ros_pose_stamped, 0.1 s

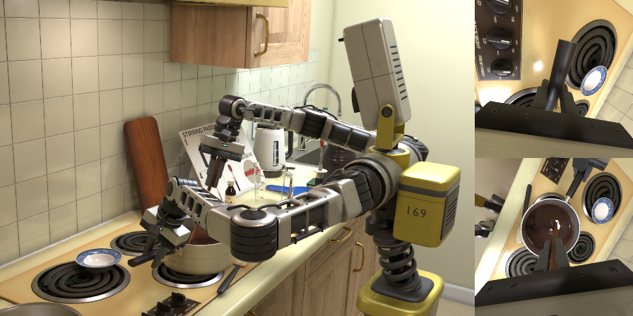R 453 175 235, 10 28 -95, 69 67 27, 9. L 465 402 93, 41 4 -91, 91 2 41, 23. Base. Camera -375 1341 673, 52 -81 -25, -83 -55 4
right_pose: {position: {x: 0.4534, y: 0.1752, z: 0.2355}, orientation: {x: -0.374, y: -0.915, z: -0.151, w: 0.007}}
right_gripper: {position: 0.0087}
left_pose: {position: {x: 0.4654, y: 0.4023, z: 0.0925}, orientation: {x: 0.682, y: 0.700, z: 0.163, w: 0.137}}
left_gripper: {position: 0.0229}
base: {forward: 0.0000, left: 0.0000, turn_left: 0.000}

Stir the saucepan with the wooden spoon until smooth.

right_pose: {position: {x: 0.4522, y: 0.1485, z: 0.2382}, orientation: {x: -0.375, y: -0.917, z: -0.133, w: -0.002}}
right_gripper: {position: 0.0000}
left_pose: {position: {x: 0.4657, y: 0.4022, z: 0.0923}, orientation: {x: 0.680, y: 0.702, z: 0.163, w: 0.138}}
left_gripper: {position: 0.0173}
base: {forward: -0.0001, left: 0.0000, turn_left: 0.000}
